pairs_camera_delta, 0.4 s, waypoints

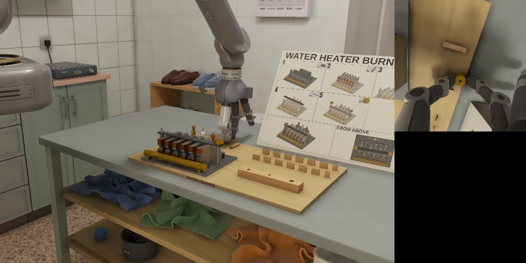R 101 10 1211, 0 96 29, 41 -26 87, 21, tips 0 -23 176, 30 122 160, 0 21 178, -30 125 157. Base. Camera 389, 1 -96 -28

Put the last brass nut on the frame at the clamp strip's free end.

position x=+0 y=-4 z=-1 rotation rx=+0.0 ry=+0.3 rz=+0.1 grip=-17 thumb thumb_x=+0 thumb_y=+7 thumb_z=-3 index index_x=+0 index_y=-9 index_z=+7 middle middle_x=+0 middle_y=-11 middle_z=-4 ring ring_x=+0 ring_y=-9 ring_z=+8 | base forward=+0 left=+0 turn_left=+0.0
